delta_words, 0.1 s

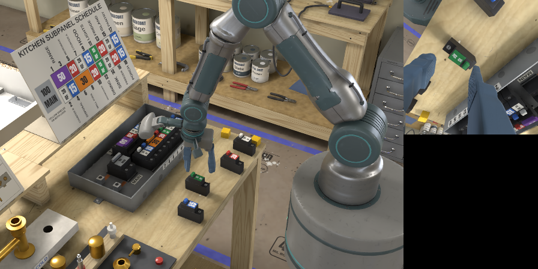R -38 1108 1253, -7 99 11, -99 -8 8, 57. Base. Camera 2065, 0 62 79, 100 0 0

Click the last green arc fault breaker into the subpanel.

R left 5 down 1 tipnear 5 cw 19 tipright 2 B500500500
